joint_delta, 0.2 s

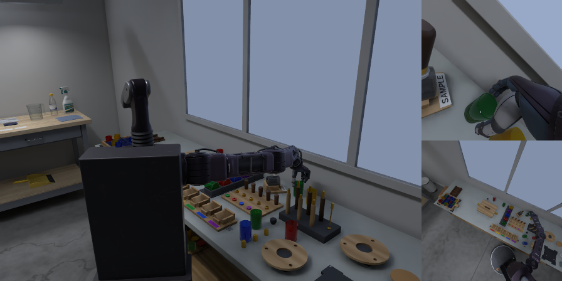R joints 73 69 -87 44 70 -47 45, 485 -650 74, 0 0 -100, 55 -84 0, 62, tips 13 2 104, 20 77 105, 5 77 105, -8 34 56, -18 33 50. Torso joints 640. Base. Camera -824 -162 732, 95 -5 -31, -6 -100 -2

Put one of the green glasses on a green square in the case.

R488495499494497513507501t500500500i500500500m500500500l500500500 B500500500
